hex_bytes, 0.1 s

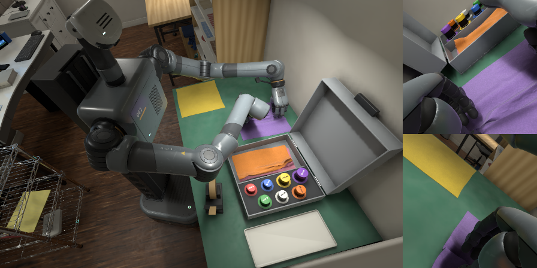R 114 812 661, 0 100 4, -17 -4 99, 17, tips 17 30 124, 25 64 125, 6 63 125, -13 40 66. L 274 813 691, 1 100 -3, -18 3 98, 17, tips 17 -30 123, 25 -64 125, 6 -64 125, -13 -40 66. Base. Camera 1599, -11 80 59, 99 13 0

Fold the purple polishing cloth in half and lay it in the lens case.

80C80D7EE8007FC812C1B8008008008008008008007F28018008008008077F87EF800800800BF3800800800800800800800800800800800800800800800
